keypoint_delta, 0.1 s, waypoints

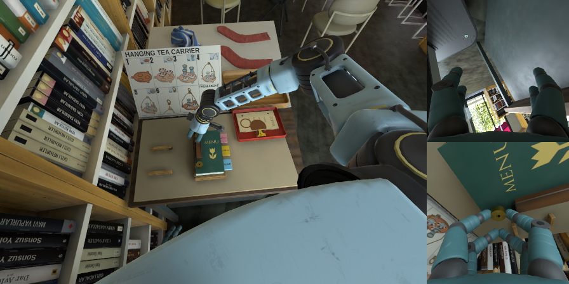R -79 651 412, -32 94 9, -25 1 -97, 20, tips 18 -17 130, 19 19 131, -19 7 127, -19 -5 127. L -137 881 11, 52 66 54, -30 -46 84, 112, tips 19 66 131, 19 -66 131, -19 -66 131, -19 66 131. Base. Head -27 60. Camera 1530, 0 87 50, 100 0 0

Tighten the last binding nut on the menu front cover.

R492500487536499520516499564t500511496i500480492m500492496r500508496 L501500499500499501499501502 B501500500 E500499
